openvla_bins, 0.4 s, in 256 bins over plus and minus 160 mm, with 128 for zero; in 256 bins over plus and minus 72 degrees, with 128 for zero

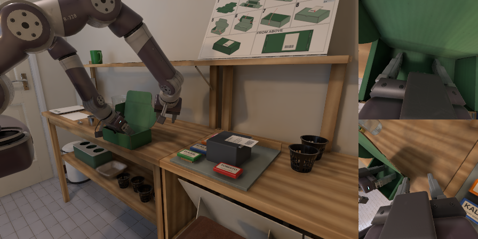R -54 -6 826, -13 49 86, 99 13 8, 50. L -237 69 942, 42 60 68, 78 15 -61, 80. Base. Camera 1134, -3 -96 -27

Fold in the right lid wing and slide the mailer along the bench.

140 129 140 129 117 127 136 128 128 128 128 128 128 218 128 128 128
